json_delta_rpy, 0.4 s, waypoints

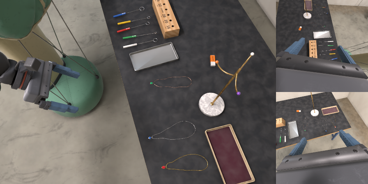R 614 -348 398, 71 25 -66, 47 -87 17, 110. L 626 353 420, 29 -69 -66, -94 -34 -5, 110. Camera 894 -500 940, -18 36 -92, 93 35 -5

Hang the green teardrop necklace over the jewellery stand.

{"right": {"position": {"x": 78.3, "y": 106.6, "z": -77.1}, "rotation": {"roll": -17.1, "pitch": 3.7, "yaw": 14.8}}, "left": {"position": {"x": 0.7, "y": 1.0, "z": -0.6}, "rotation": {"roll": -0.1, "pitch": 0.0, "yaw": 0.0}}}
